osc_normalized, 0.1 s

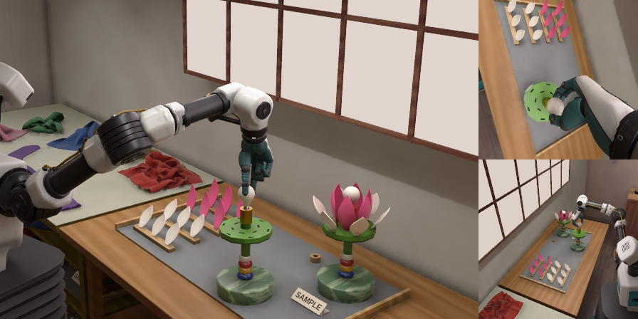R 386 -579 285, -37 -17 -91, 83 38 -41, 33, tips 14 22 124, 24 69 125, 6 69 126, -10 43 56, -22 42 51. Base. Camera -904 -1471 915, 77 55 -33, 58 -81 1

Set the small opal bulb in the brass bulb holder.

[-0.002, -0.004, -0.003, 0.004, 0.003, -0.308, 0.63, 0.000, 0.000, 0.000, 0.000, 0.000, 0.000, 0.000, 0.000, 0.000, 0.000, 0.000, 0.000, 0.000, 0.000, 0.000, 0.000, 0.000, 0.000]
